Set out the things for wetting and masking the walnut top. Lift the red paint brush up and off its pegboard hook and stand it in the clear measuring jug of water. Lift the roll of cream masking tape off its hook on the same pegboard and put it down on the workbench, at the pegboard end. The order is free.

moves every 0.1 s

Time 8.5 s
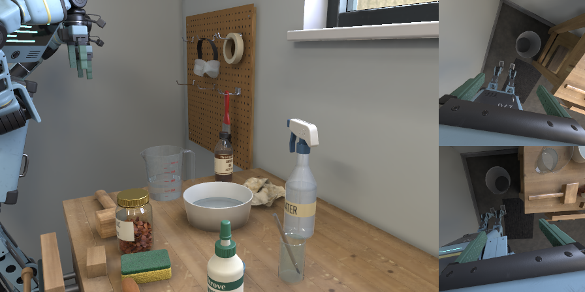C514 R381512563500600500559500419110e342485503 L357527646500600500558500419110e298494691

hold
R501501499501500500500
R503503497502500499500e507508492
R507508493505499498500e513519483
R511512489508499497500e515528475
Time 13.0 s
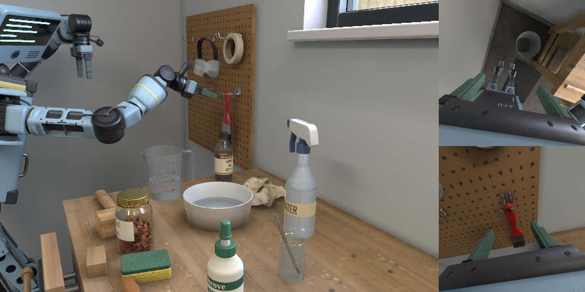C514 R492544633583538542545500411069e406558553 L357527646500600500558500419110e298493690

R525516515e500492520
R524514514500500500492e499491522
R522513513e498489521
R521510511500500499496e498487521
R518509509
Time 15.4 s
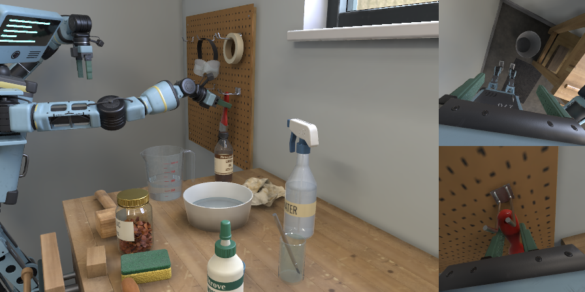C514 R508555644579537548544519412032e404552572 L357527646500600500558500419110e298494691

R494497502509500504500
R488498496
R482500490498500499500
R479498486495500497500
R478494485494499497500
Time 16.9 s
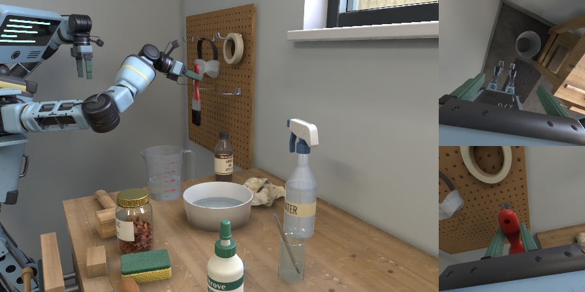C514 R478523618583538542545501411032e405545537 L357527646500600500558500419110e298494691

R486494452499500501500
R487498448499500501500
R487501446499500501500
R487501446499500502500
R487501446
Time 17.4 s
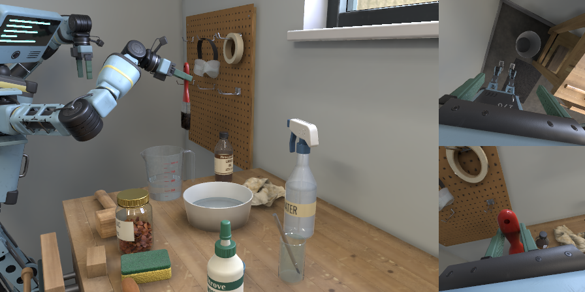C514 R470522590582540541545500410032e397546513 L357527646500600500558500419110e298494691

R487501446500500502500
R487501446
R487500446499500501500
R487501446499500501500
R487501447499500502500
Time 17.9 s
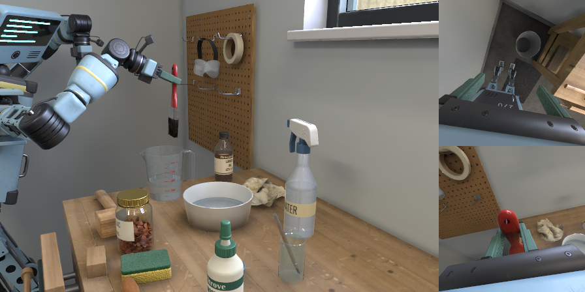C514 R463523561581542540545500410032e380546491 L357527646500600500558500419110e298494691

R488500452
R490500459
R493501471500500501500
R496501482
R499500492
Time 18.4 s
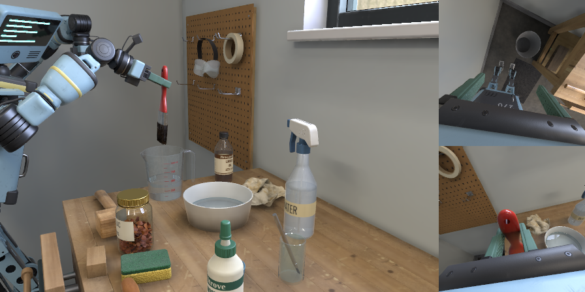C514 R458523542580544540545500411032e366545480 L357527645500600500558500419110e298494691

hold
hold
hold
hold
R500502500 L500501500e503504502
R502510501499500501500e494495498 L502509501500500501500e519527511
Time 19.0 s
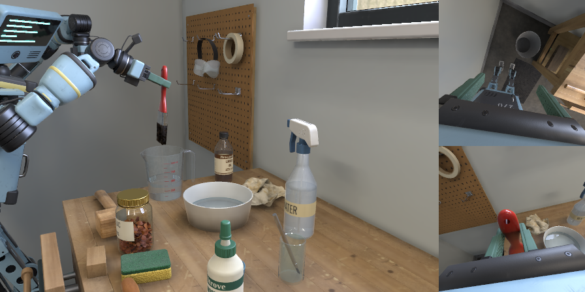C514 R458523541580544540545500411032e365545480 L357527645500600500558500419110e299494691

R503519501e487490497 L503518502499500502500e534552517
R502521501e481487497 L503521503499500501500e536560515
R499512500e479485499 L499514501e522540507
R495499497501500498500e481482499 L495502497501500498500e506513501
R495495497e488487500 L495497496
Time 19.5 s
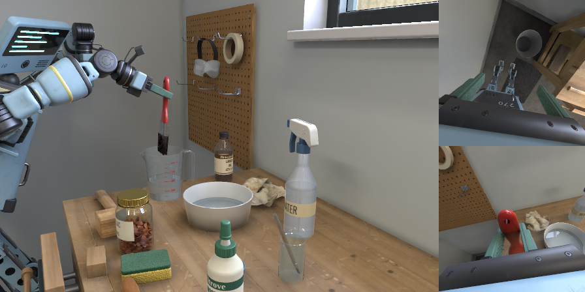C514 R458531542580545540545500411032e357538479 L358535646499600499558500419110e311516697

Re494493499
hold
hold
R500506501500500501500
R500511501500500501500
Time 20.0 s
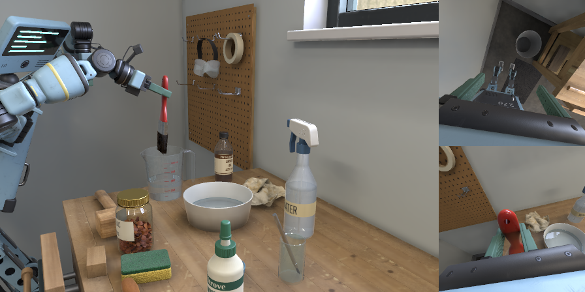C514 R458531541580545540545500411032e355536479 L357534646500600499558500419110e311515696

R502522501499500502500
R505533502498500504500
R505540503498500505500
R505542504498500505500
R505538503498500505500
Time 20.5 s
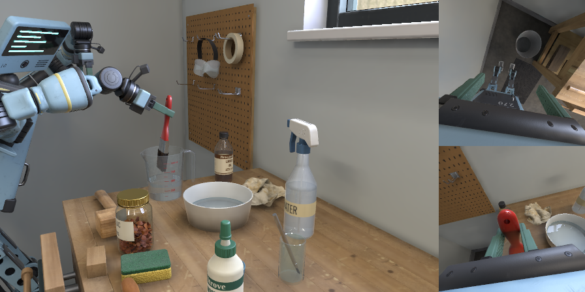C514 R460548543577551539545500411032e356537479 L357534646500600499558500419110e311515696

R505534503497500505500
R505530503497500504500
R504526503498500504500
R504523502498500504500
R505522502498500504500
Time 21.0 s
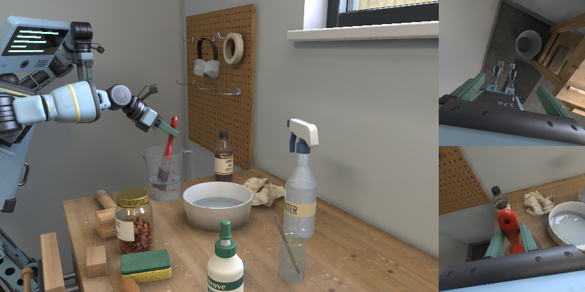C514 R462562544573558537545500411032e360538480 L357534646500600499558500419110e311515696

R504520502498500504500
R503516501499500503500
R502510501499500502500
R501506501
hold
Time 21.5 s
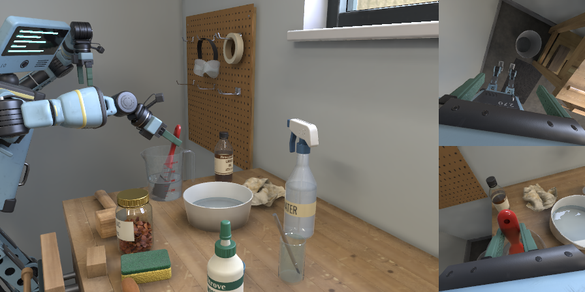C514 R464570545570562535545500411032e363539481 L357534646500600499558500419110e311515696

hold
hold
R501501499500500500500
hold
hold
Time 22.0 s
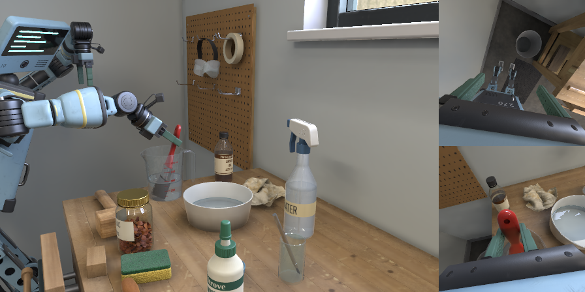C514 R464570545570562535545500411032e363540481 L357534646500600499558500419110e311515696

R500500500
R500500500500500500500
hold
hold
hold
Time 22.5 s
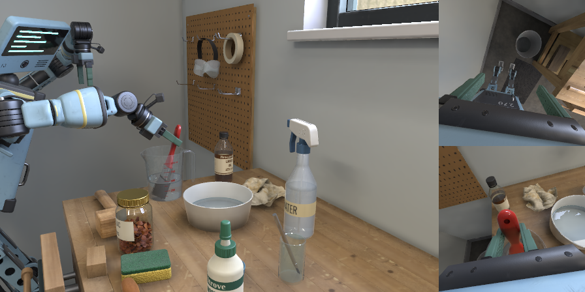C514 R464570545570562535545500411032e363540481 L357534646500600499558500419110e311515696

R500500500500500500515
hold
hold
hold
hold
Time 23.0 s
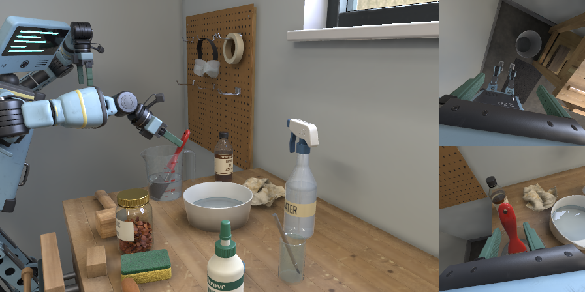C514 R464570545570562535545500411047e363540481 L357534645500600499558500419110e311515696

hold
hold
hold
R500497500
R499492500501500499500
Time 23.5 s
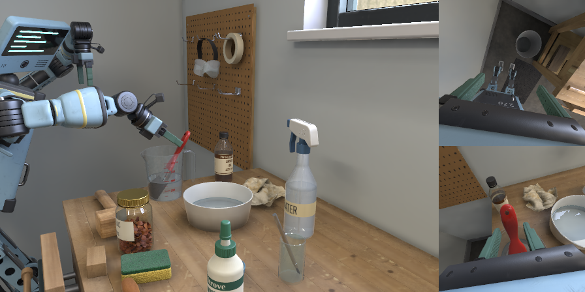C514 R464570545570562535545500411047e363540481 L357534645500600499558500419110e311515696

R499481499502500497500
R498469499502500496503
R498459500503500495500
R499455502504500494500
R501456507506500494500
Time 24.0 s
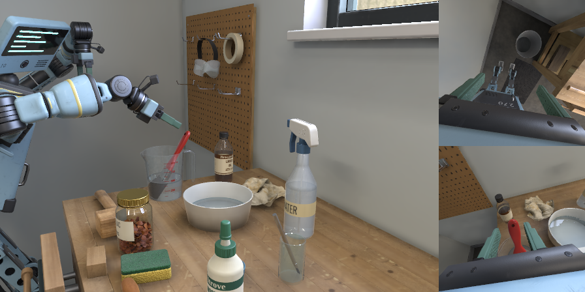C514 R463552545575555538545501411050e361538481 L357534646500600499558500419110e311515696

R503459514507500495500
R505464522509500495500
R507469528511501495500
R509475532512501496500e531525514
R510480534513501497500e540540521
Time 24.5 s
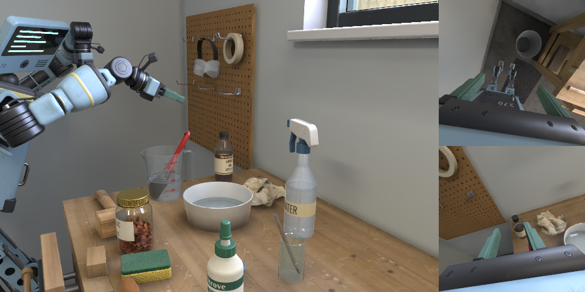C514 R466534557579541546545513411050e372545485 L357534646500600499558500419110e311515696

R512483538514502497500e549553534
R514482545516503496500e550550546
R515481550517503496500
R515482552518503497500
R514482551518504497500
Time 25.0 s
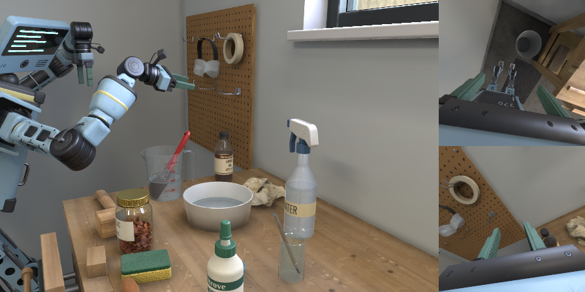C514 R474524580583522551542537417050e396567509 L357534646500600499558500419110e311515696

R514482550517505497500
R514482549517505497500 L500500500
R514482549517506498500
R514483547517506498500
R514483545516507498500
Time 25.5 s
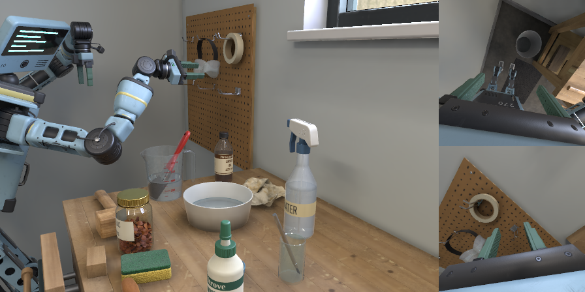C514 R482515607588503547536560429050e407572538 L357534646500600499558500419110e311515696

R512487538513506499500
R507490528510504499500e503493528
R505493519507503499500e503479501
R505494515506503499500e503465485
R506495513505503500500e501458483
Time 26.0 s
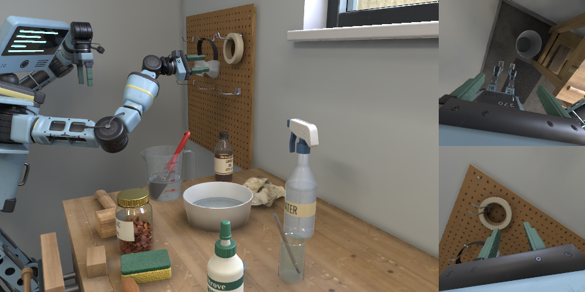C514 R486509622592493539531572438050e409563548 L357534646500600499558500419110e311515696

R506496514505503501500e499456489
R506496512505502501500e497460493
R505498509504502500500e497471498
R503498504503501500500e498481500
R501501503e499492500
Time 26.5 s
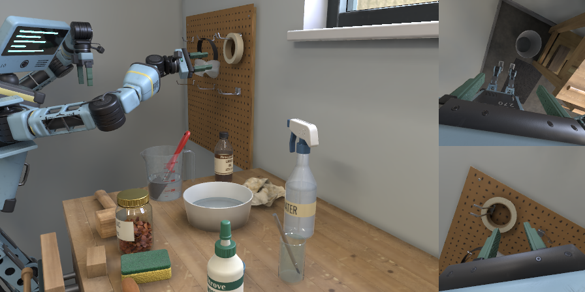C514 R489507628593491534529577443050e408546546 L357534646500600499558500419110e311515696

hold
R500501500
hold
hold
R505500502500501500500e499496502
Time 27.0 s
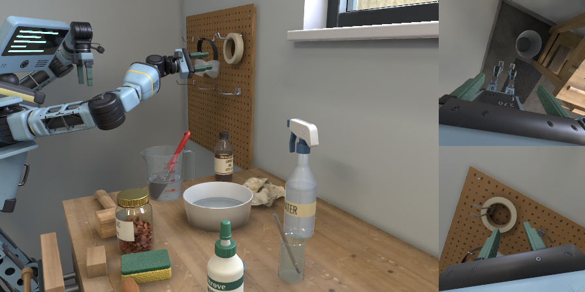C514 R489507628593491535529577443050e408545546 L357534646500600499558500419110e311515696

R511500504e499490507
R520499506501502499500e498484513
R528498508501502498496e497480520
R532499509500502498500e496481526
R532498509501502498497e496488531
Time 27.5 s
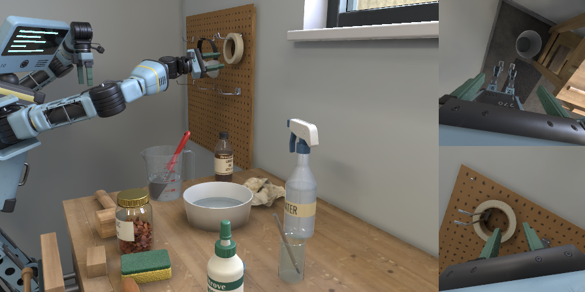C514 R502506632594488531529577443043e407537554 L357534646500600499558500419110e311515696

R528497508
R525499507500501500497
R521496506
R516498506
R511498504
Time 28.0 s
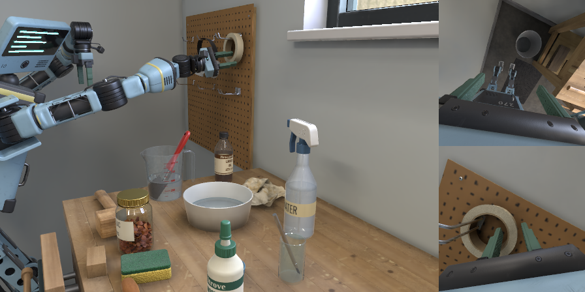C514 R514505635595487530528577443040e404535572 L357534646500600499558500419110e311515696

R507499502
R504500501
hold
hold
R500500500500500499472
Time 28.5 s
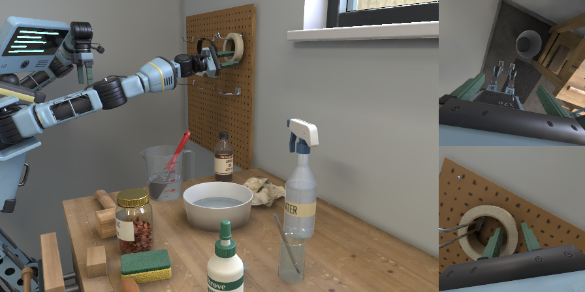C514 R515505636595487530528577443040e403535577 L357534646500600499558500419110e311515696

hold
R500501500
hold
hold
hold
R498498500
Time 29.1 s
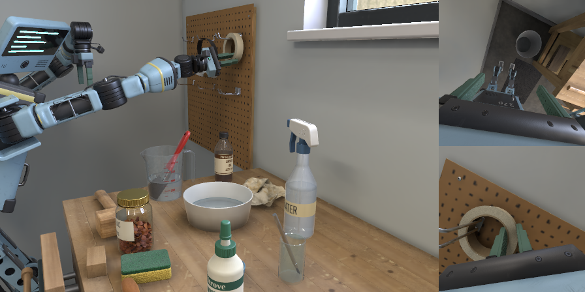C514 R515505635595487530529577443021e403535577 L357534646500600499558500419110e311515696

R496494499
R493487497
R489481493
R483481491
R479485489
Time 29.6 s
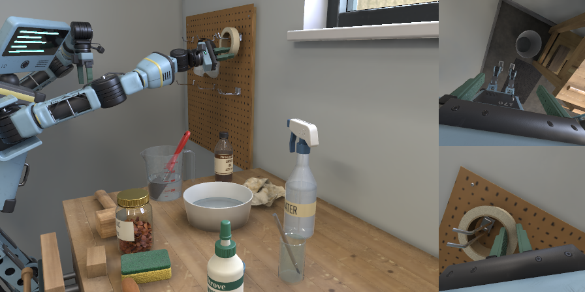C514 R510498633595487530529576442020e404532569 L357534646500600499558500419110e311515696

R474490486
R468494483
R465497482
R467498483
R475499487
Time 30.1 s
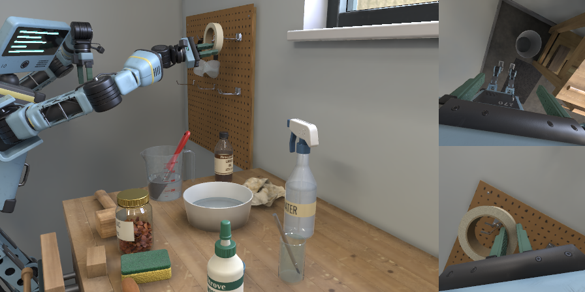C514 R493495625594486530529576443020e405531547 L357534645500600499558500419110e311515696

R485500492
R494500497
hold
hold
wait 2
R500499501
